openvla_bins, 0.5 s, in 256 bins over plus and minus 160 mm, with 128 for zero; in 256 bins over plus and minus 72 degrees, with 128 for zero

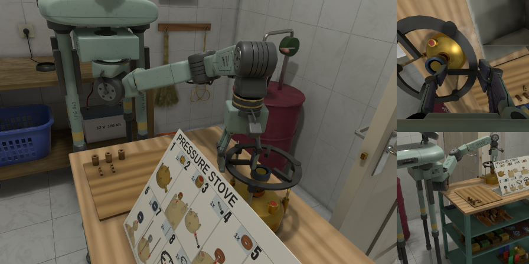R 93 71 663, -7 87 49, -99 -2 -10, 65. Base. Camera 563, 7 -87 -49

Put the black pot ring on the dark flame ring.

128 119 123 128 128 128 149 128 128 128
